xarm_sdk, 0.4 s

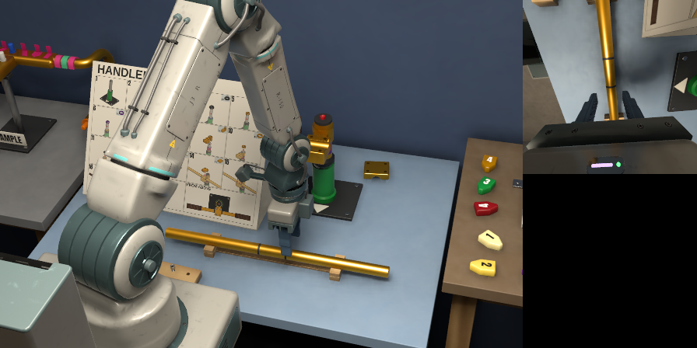R 443 -124 847, 0 0 -100, 100 0 0, 46. Base. Camera -552 -460 1860, 73 28 -63, 31 -95 -6
arm.set_servo_cartesian([443.0, -124.5, 846.7, 179.9, 0.1, 90.1])
arm.set_gripper_position(352)
base.move(0.0, 0.0, 0.0)

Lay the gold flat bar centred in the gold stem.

arm.set_servo_cartesian([446.3, -124.2, 826.0, 179.9, 0.1, 90.6])
